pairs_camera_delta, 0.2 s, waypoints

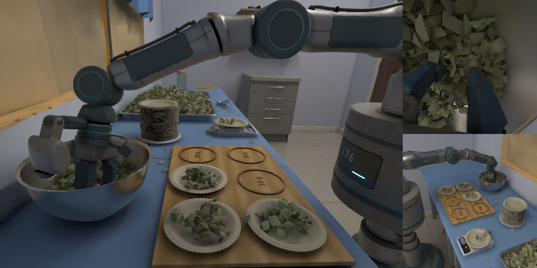R -241 151 470, -14 99 4, -34 -1 -94, 47. Base. Camera 342, 3 -94 -33

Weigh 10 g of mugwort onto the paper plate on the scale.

position x=+0 y=-7 z=+19 rotation rx=+0.0 ry=-0.1 rz=-0.1 grip=-11 | base forward=+0 left=-1 turn_left=+0.0
